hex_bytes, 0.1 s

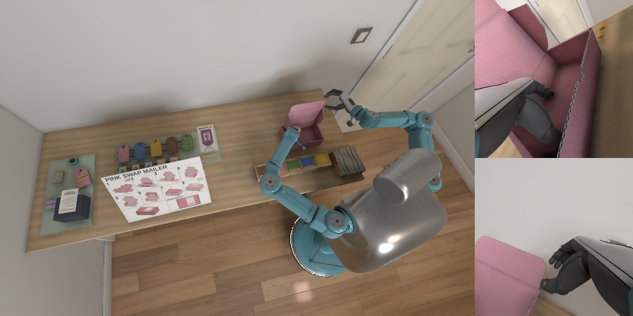R 489 906 737, -60 68 42, -17 -62 76, 35, tips 15 22 125, 21 72 126, 4 72 125. L 352 1135 643, 0 100 3, -46 2 -89, 96, tips 15 9 123, 21 -106 124, 4 -106 125. Base. Camera 1151, 2 91 41, 100 -2 0

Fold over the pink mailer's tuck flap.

8697F484F800800800A378008008008008008008008008008008008008008008001B7815804804800800800800800800800800800
